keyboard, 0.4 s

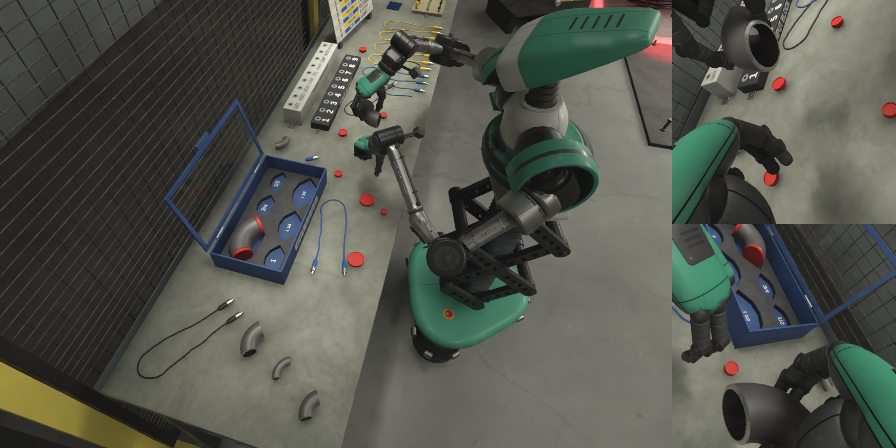R 105 826 1048, 0 100 -1, -92 0 -40, 40, tips 14 20 124, 24 74 125, 6 75 125, -10 43 56, -22 42 51. L 112 900 899, 0 100 0, 34 0 -94, 58, tips 15 -10 125, 24 -83 125, 6 -83 125, -10 -40 66, -21 -39 60. Base. Camera 1020, 0 80 60, 100 0 0

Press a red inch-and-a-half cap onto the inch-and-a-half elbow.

R> x15 B 15 50 -0.1
